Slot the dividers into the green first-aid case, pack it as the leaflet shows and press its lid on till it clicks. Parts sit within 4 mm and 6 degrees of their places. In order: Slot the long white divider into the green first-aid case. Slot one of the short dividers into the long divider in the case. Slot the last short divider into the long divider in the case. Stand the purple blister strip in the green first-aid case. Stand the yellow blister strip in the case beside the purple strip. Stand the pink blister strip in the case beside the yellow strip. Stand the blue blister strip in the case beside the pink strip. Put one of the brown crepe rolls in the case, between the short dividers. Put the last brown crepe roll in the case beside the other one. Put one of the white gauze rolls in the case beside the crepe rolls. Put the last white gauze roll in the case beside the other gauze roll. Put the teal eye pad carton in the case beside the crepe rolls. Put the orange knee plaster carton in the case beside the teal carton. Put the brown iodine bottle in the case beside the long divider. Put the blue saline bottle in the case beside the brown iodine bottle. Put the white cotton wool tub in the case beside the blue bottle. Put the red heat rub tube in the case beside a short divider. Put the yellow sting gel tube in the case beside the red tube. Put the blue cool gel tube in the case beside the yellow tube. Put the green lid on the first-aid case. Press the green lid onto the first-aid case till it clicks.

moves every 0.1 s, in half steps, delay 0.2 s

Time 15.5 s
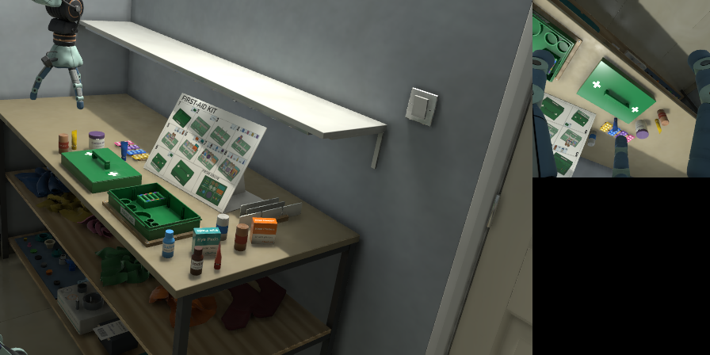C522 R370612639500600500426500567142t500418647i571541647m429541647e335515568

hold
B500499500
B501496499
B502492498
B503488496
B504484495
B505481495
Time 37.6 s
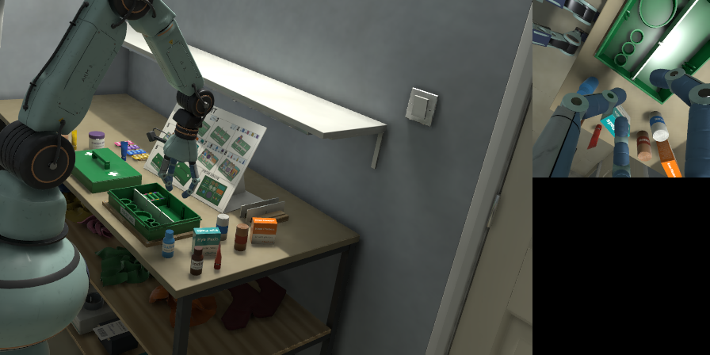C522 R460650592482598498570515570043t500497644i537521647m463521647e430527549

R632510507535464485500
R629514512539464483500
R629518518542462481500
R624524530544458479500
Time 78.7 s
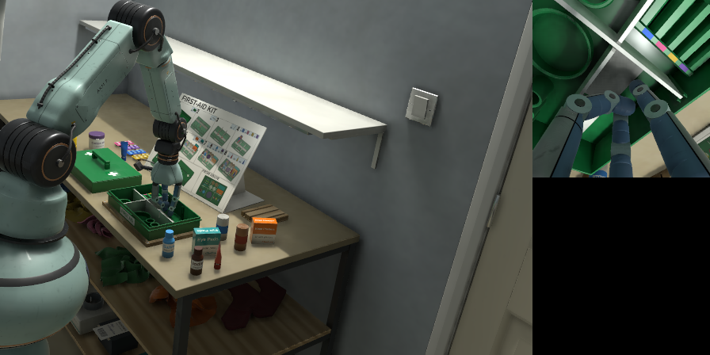C522 R450683625500600501569499572012t500507632i513512656m484508656e431548580

R498506500
R494504498t500499501
R492504495t500499502
R493504493
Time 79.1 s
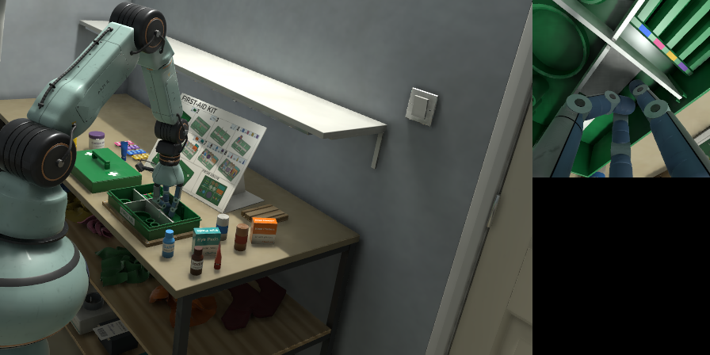C522 R450683626500600501569499572013t500507633i513512656m484509656e431549581

hold
Rt500501498
Rt500501497
hold
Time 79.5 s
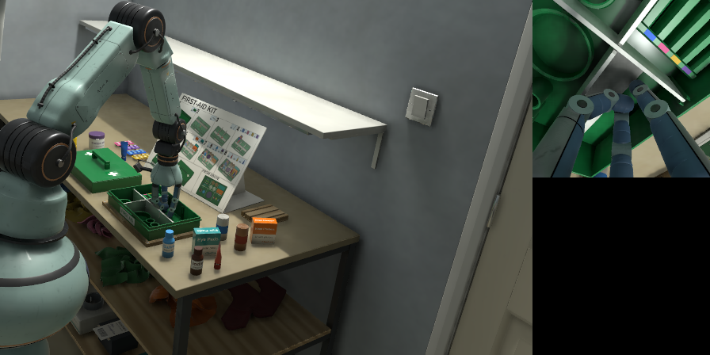C522 R449683625501600501569499572013t500507633i513512656m484509656e431548581

hold
Rt500500499
R496502498
R496500498
R498498498
R498494500
R500492500t500500501
R500490500
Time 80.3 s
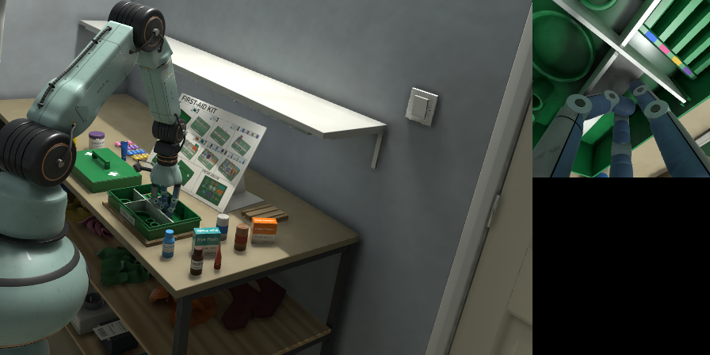C522 R449683625500600501569499572013t500507631i512513656m484509656e431548580

R498490498t500500501
R496490498t500500501
R496488498
R496486498t500499501
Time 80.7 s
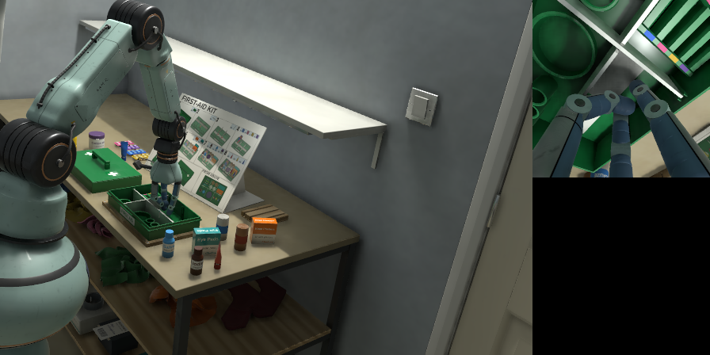C522 R449681624500600501569499572012t500507632i513512656m484508656e430547579

R494486496t500499502
R495488494
R494490496
R496494498t500501498
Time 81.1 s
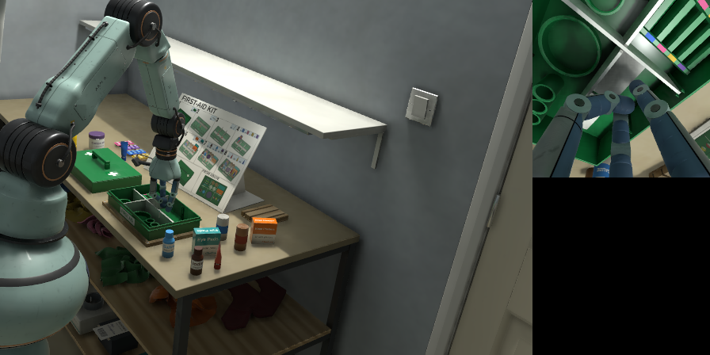C522 R448678624500600501569499572012t500506634i513512656m484508656e429544577

Rt500501497
hold
R500500500
Rt500509491i510501501m492505501
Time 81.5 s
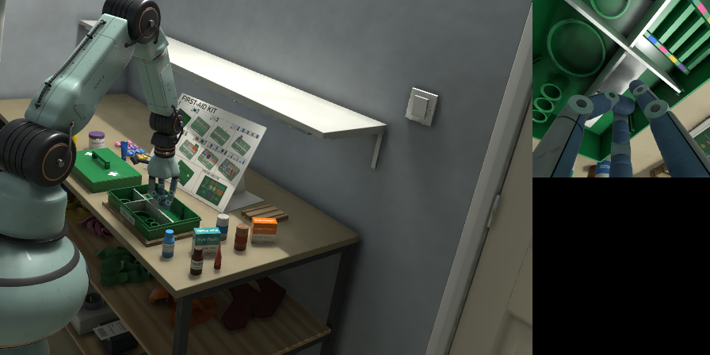C522 R447677623500600501569499572012t500507632i513512656m484508656e429543577

Rt500512489
Rt500511489i510502501m492505500
Rt500506492i509504500m492505500
Rt500503494i508504500m492505500
Rt500502495i508504499m492505499
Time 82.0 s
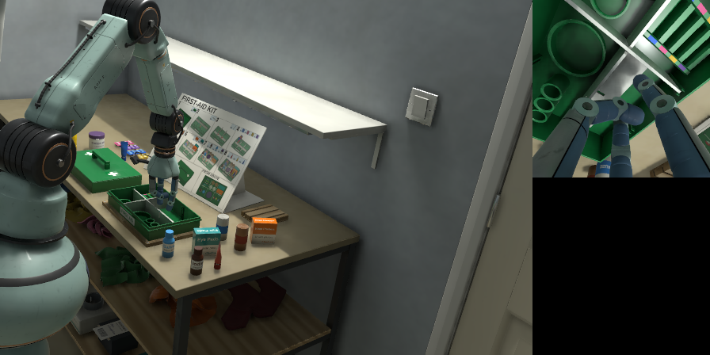C522 R447677623500600501569499572030t500518622i522513656m478512656e429543577

Ri508504499m492505499
Ri508505499m494504499
Rt500500501i508505498m499501498
Ri508505498
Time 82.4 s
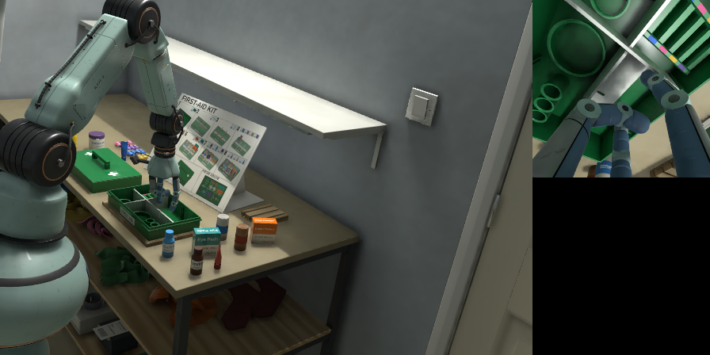C522 R447677623500600501569499572047t500522614i530517656m468518655e429543577

Ri508504498m503498498
Rt500500501i507503498m505497498
Rt500500502i504500498m505497497
Rt500500502i504500498m505497497
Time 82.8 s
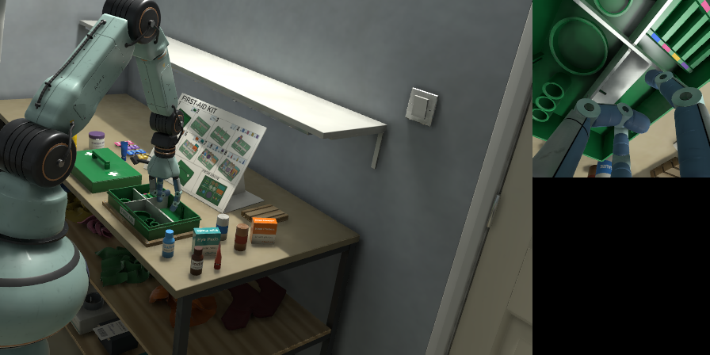C522 R447677623500600501569499572048t500522616i533520653m468518654e429543577

Rm505497497
R504500494498502500500t500500498i504500499m506497497
R511498487498506502500m505497497
R521500484500512502500i502500499
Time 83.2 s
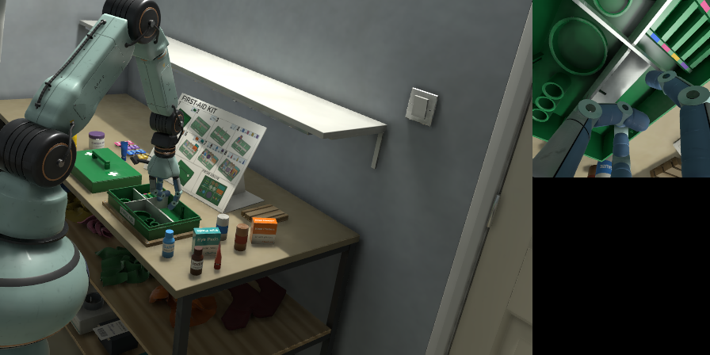C522 R447677623500600501569499572043t500522618i533519651m475514650e429543577

R528502482500514500500
R530506482500514500500
R526508482500512500500t500500501
R517506487498508500500
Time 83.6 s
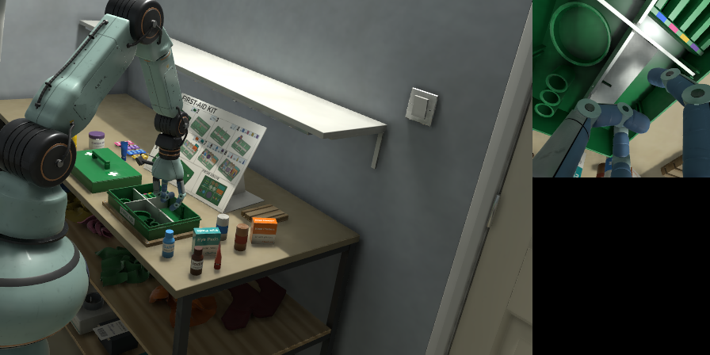C522 R452677619500600501575500566041t500522615i536520650m480511647e432543575

Rt500500502
R502500500500502500500t500500502
Rt500500502
Rt500499502i504503498
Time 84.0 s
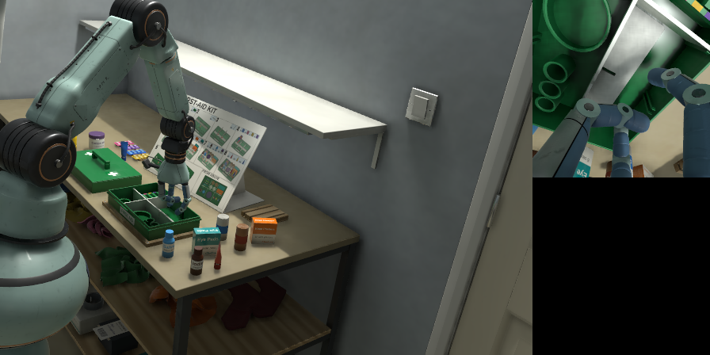C522 R455678617499600500578501562042t500522617i536520650m480511647e433544574

Ri485493497
Ri484492497
Ri486493499
Ri493496499
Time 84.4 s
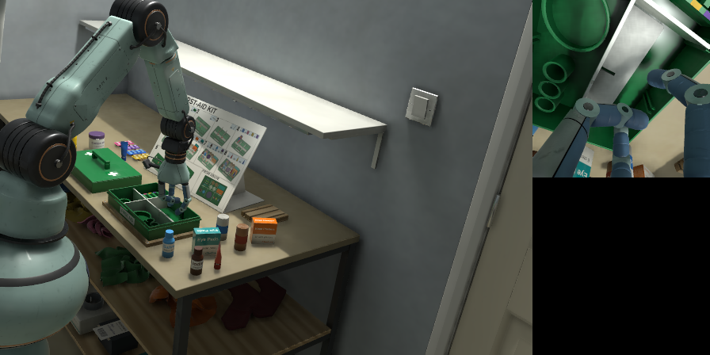C522 R455678617499600500579500562034t500521619i527515647m480511647e433544574

Rt500501499i496498500
hold
Rt500500501
Rt500500501
hold
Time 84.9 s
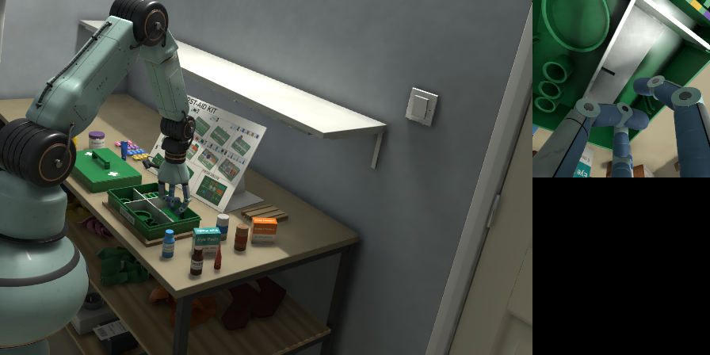C522 R455678617499600500579500562029t500521620i520511647m480511647e433544574

hold
R502514504
R504528506
R504532506
R504526502498500502500
R502518500498500504500
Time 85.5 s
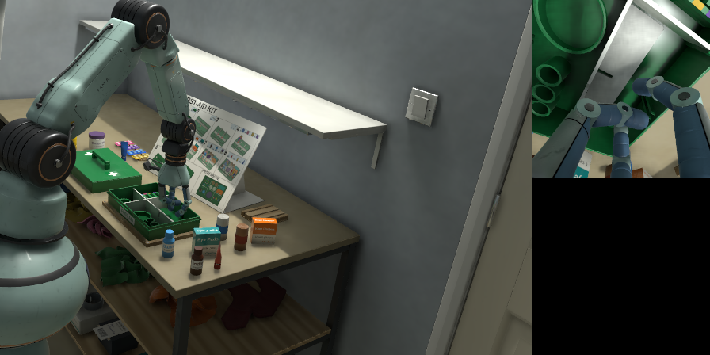C522 R455682618499600500579501562029t500521620i520511647m480511647e435547577

R502514500498500504500
R500508500496500504500
R498502500496500506500
R496502498496500506500m500501500
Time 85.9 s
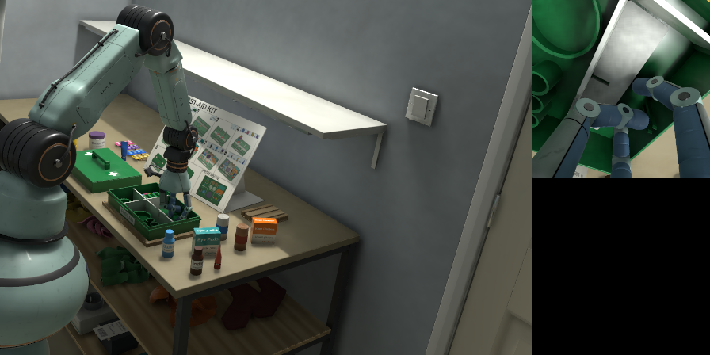C522 R456685618497600498579504562029t500522620i520511647m480511647e436550579

R494504496496500506500i501500500
R492504495i502500500
R493504493m499499500
Ri504499500m498498500
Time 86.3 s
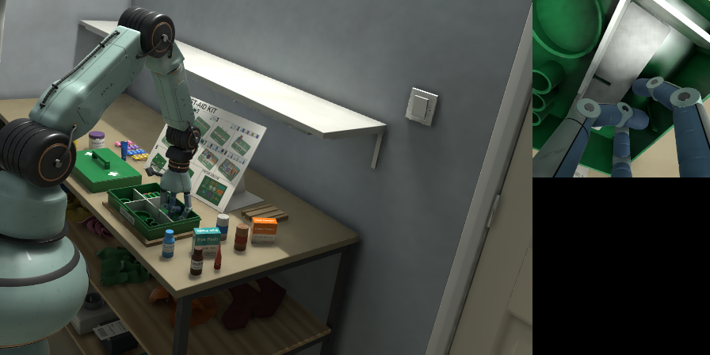C522 R455685618493600495579508561028t500521620i519512646m481512646e437550579

Ri504497501m497497501
R496502498i504496501m496495501
Ri504494502m495494502
Rm494493502
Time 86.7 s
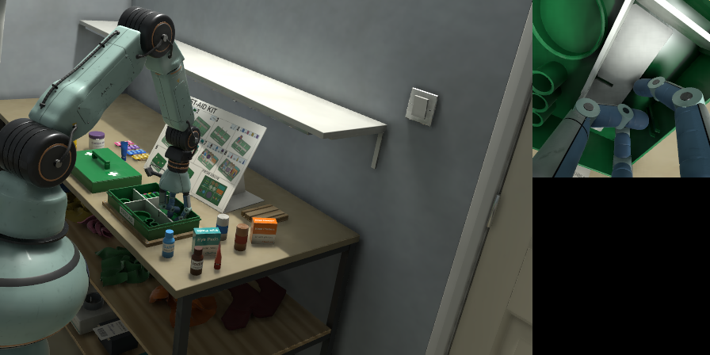C522 R455685617493600495579508561029t500521620i520513646m481513646e437550579

R493504493i504493501m493492501
hold
R491506491i504494499m493493500
Rm493493499
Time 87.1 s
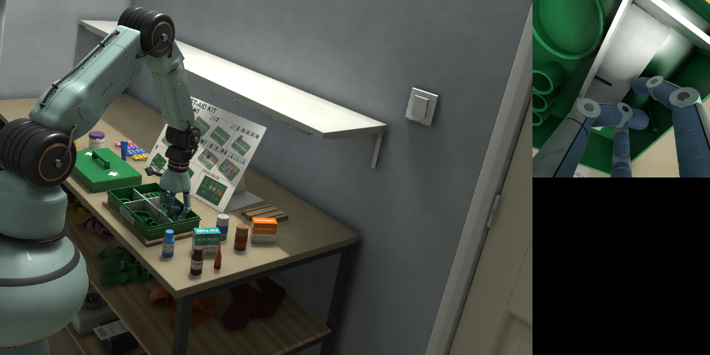C522 R455685618494600496579507561029t500521620i520511648m480512647e437550579

R491502491i503494498m493492498
R491500491i503493498
R493496491i502492497m496490498
R493494493i500490497m500488498
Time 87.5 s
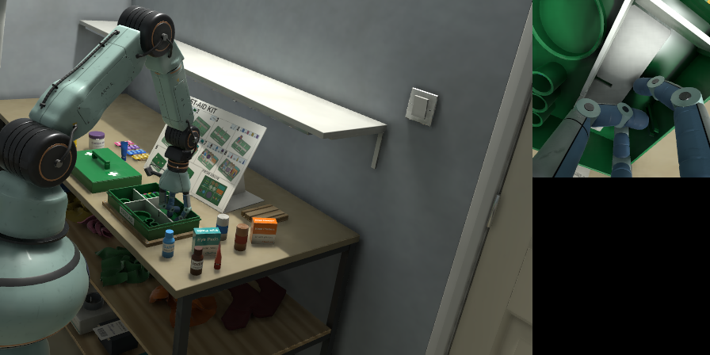C522 R455685618494600496579507561033t500521620i521513647m477513647e436550579

R493494493
R493492491
R493490493i497506502m509496499
R493490493m513494498
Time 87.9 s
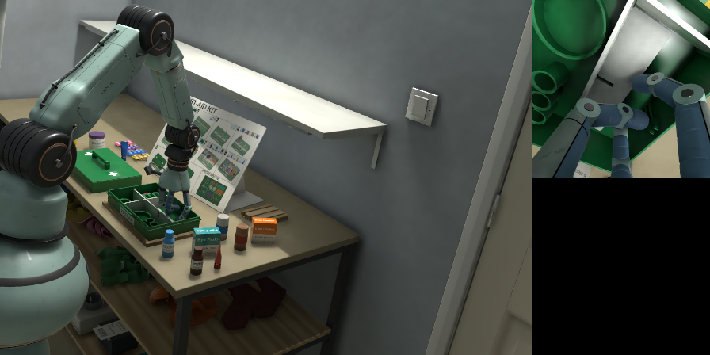C522 R454684617494600496578508562032t500521620i522504644m475514647e436549578

R493490493
R494490496m512488495
Rm502495498
Rm495501501
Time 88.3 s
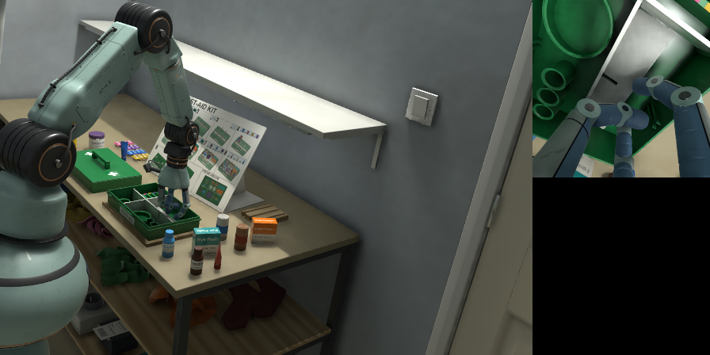C522 R453682616493600495578508562025t500521620i520511646m486510646e435547577

Rm492505502
hold
Rt500504504i497500506m499501507
Rt500510509i493501509m503498509
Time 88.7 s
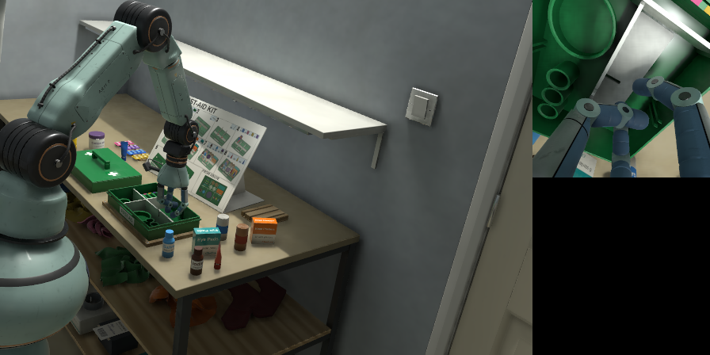C522 R453681616493600495578509561027t500522620i520511646m483509646e435547577

Rt500510509
Rt500508505
Rm502498500
Rm501499500
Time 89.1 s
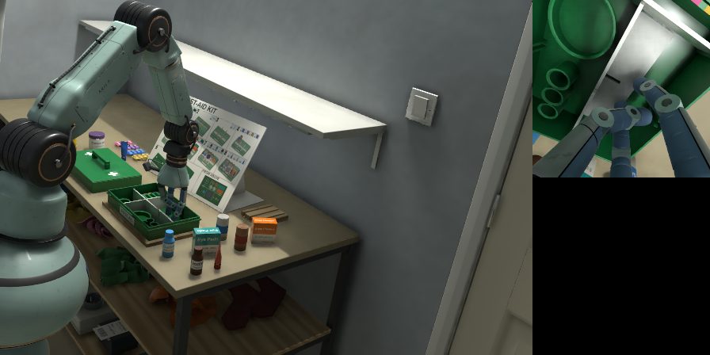C522 R453681616493600495579509561031t500531630i515514656m483510655e435547577

hold
hold
hold
Rt500493505
Rt500492506
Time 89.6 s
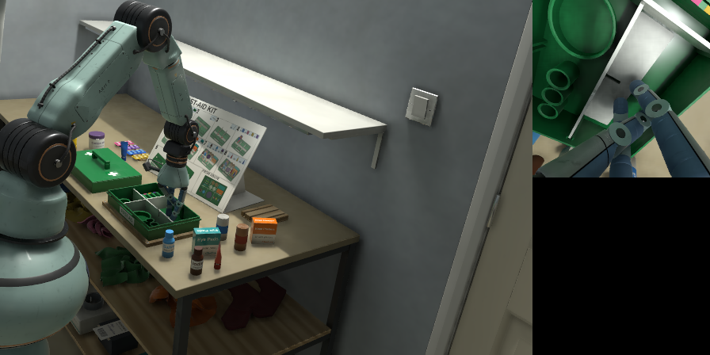C522 R453681616493600495579509561030t500533630i513512655m484508655e435547577

Rt500491506
Rt500490506
Rt500490505
Rt500489505
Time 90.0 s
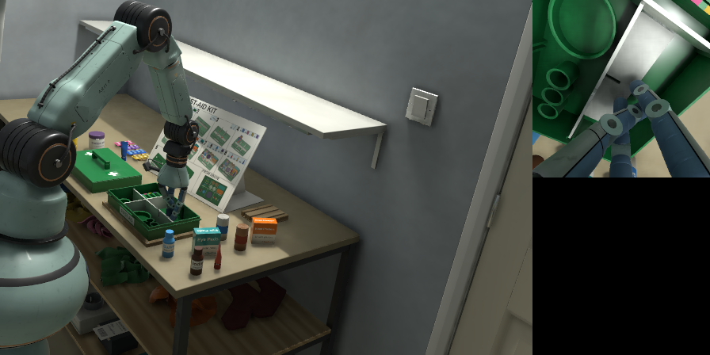C522 R453681616493600495579509561023t500523637i513512655m484508655e435547577

Rt500488505
Rt500487505
Rt500487505
Rt500487504
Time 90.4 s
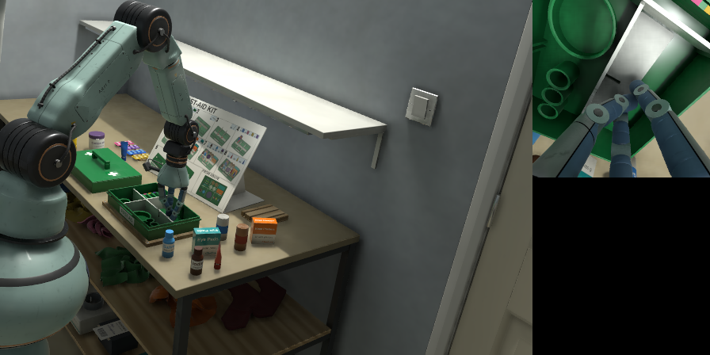C522 R453681616493600495579509561015t500510643i513512655m484508655e435547577

Rt500489503
Rt500494501
R500500502500498500500t500498499
R503500510500486498500t500495500
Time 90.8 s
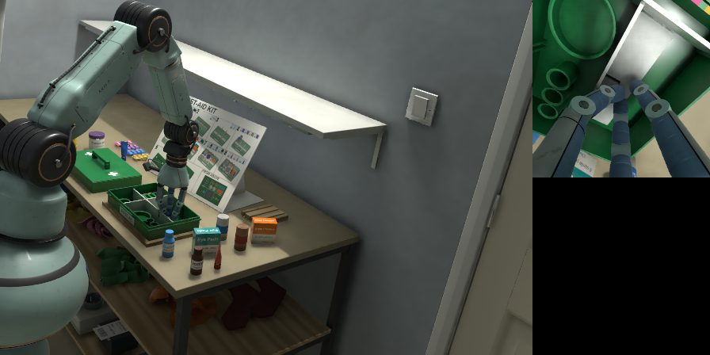C522 R453681616493600495579509561010t500496648i513512655m484508655e435547577

R507502519502474498500t500500498
R509506517504480498500t500507493
R507510509504492496500t500510493
R504512502
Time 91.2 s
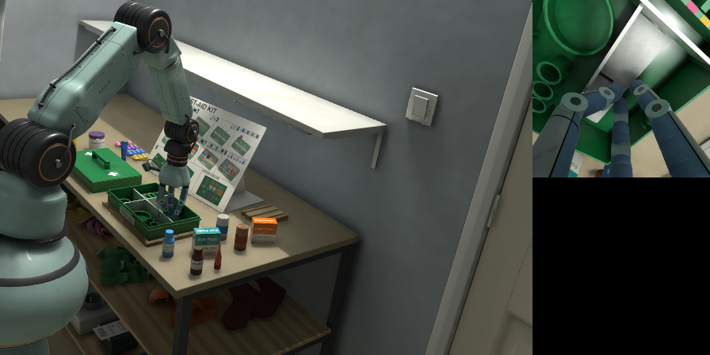C522 R454681619494600495571507570012t500494646i513512655m484508655e435548578

R500510500502500496500
R496506498
R494504496
R493504493
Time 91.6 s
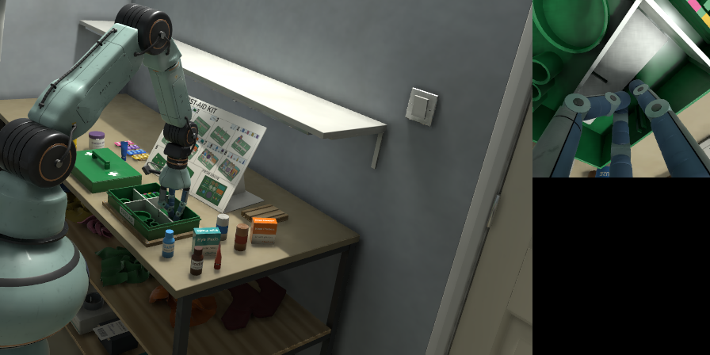C522 R455683619497600498570504572009t500503640i512512655m484508655e435549579

R492506495t500502497i501499500m500498500
R494510496t500501497
R496514496i502499500
R496518498t500502497
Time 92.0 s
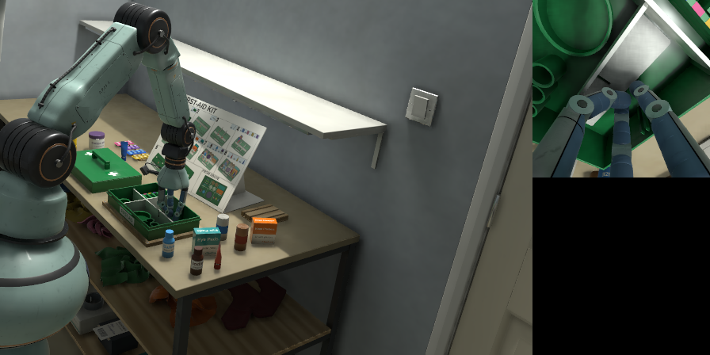C522 R454683619498600498570503572010t500504639i512513655m485509655e435548578

R496522498
hold
Rt500502497
Rt500501498
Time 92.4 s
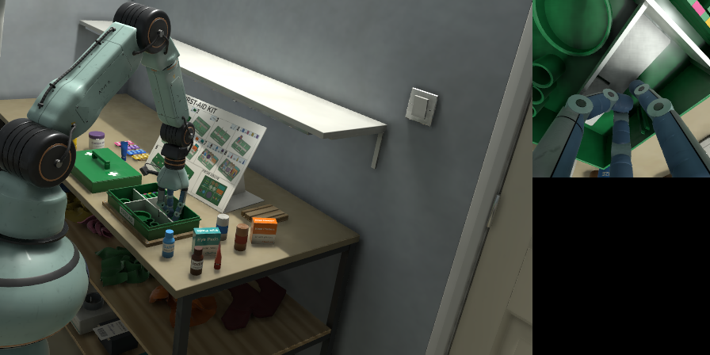C522 R454683619499600499570502572011t500507634i513512655m485508655e435548578

hold
R494522496
R491522493
R489520491t500500501
R489514491
R491508493
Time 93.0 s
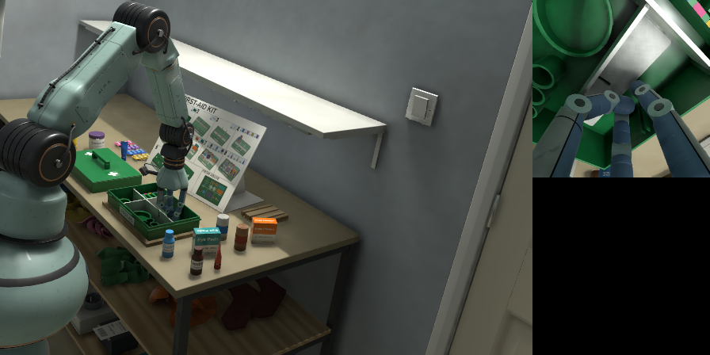C522 R454683618499600499570502572013t500507633i512514655m485510656e434548578

R494504496t500499501
R496498496
R496494496t500501498i502496500
R496490498i501495500m501497500
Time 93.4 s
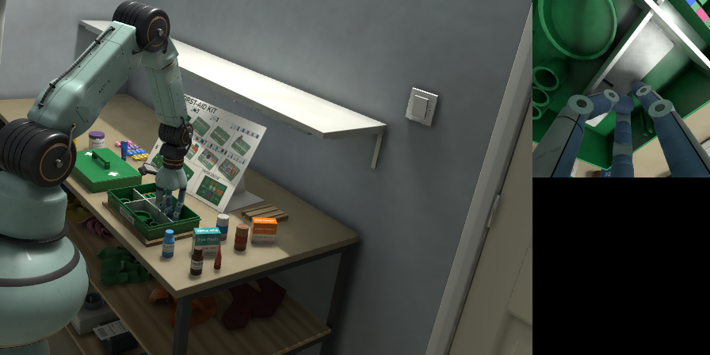C522 R453683618498600498570503572014t500506635i512516655m484512656e434547578

R496488498t500501497i500495500
R496488498m501497499
Rt500500499
hold
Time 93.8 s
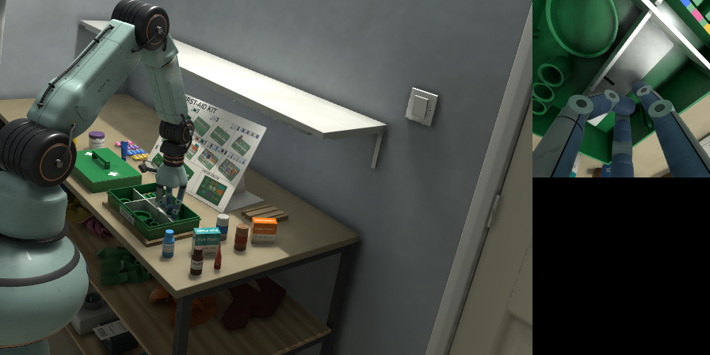C522 R453681618498600498570503572015t500507632i513516656m485511656e433546577

Ri499495499
hold
R496500496
R494496496
R493492493
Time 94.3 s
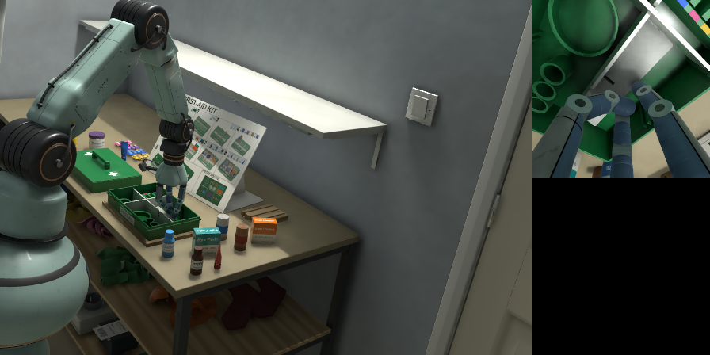C522 R453680618498600498570503572016t500508631i512516655m484511656e433546576

R493490491
R491490491
R489490491
R489490491
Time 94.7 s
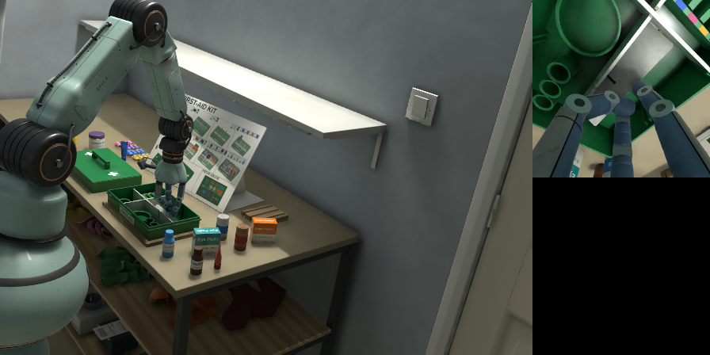C522 R452678617498600498570503572016t500508631i512516655m484512656e433544575

R489492489
R487492489
R487492487
R487496487
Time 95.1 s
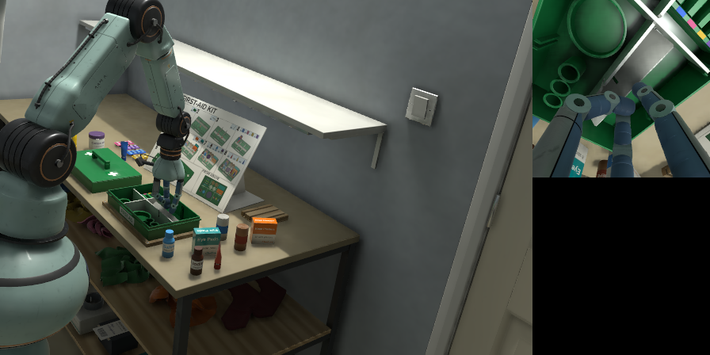C522 R451676616498600498570503572016t500507631i512516655m484512656e431542574

R487498489
R485498489i501496500m500497500
R487500489m499498500
R489502491i503500501m498500500
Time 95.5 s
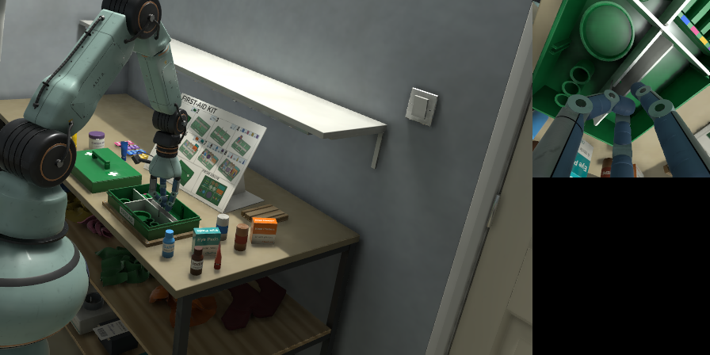C522 R448674614498600498570503572013t500507631i511514655m485511655e430539572

R491504493m498501500
R493504493
R492504495
R494504496
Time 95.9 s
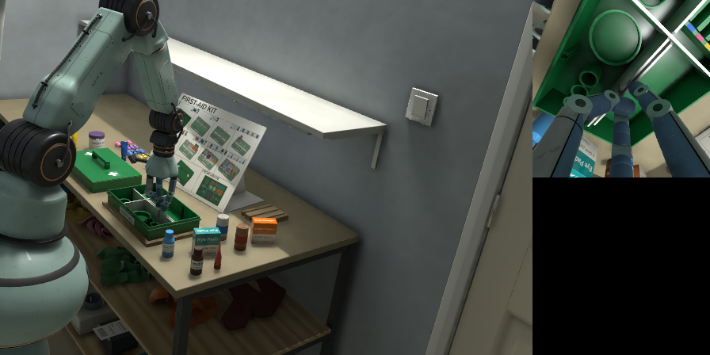C522 R446673612498600498570503572012t500508631i511512655m485509655e428538571

Rt500500501m499500500
Rm500499500
Ri502500500
Rt500500501
Rt500494505i501499500
Rt500488504
